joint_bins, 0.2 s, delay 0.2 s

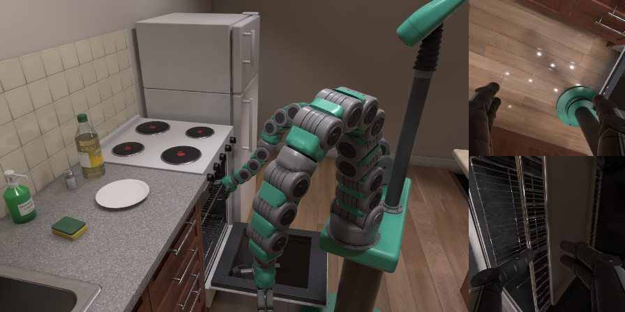R joints -32 24 25 22 -25 -9 -9, 810 -76 612, 72 19 -67, 65 17 74, 35, tips 0 -26 146, 12 26 146, -12 26 147. L joints 68 6 3 31 -6 12 58, 214 633 858, 3 2 -100, 55 -84 0, 126, tips 0 75 145, 12 -74 147, -12 -74 147. Camera -48 1257 1670, 43 -78 -46, -88 -48 -1

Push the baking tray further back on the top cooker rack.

148 122 131 138 143 123 86 73 128 128 128 128 128 128 128 128 128 128 128 128 128 128 128 128 255 128 128 128 128 128 128 128 128 128
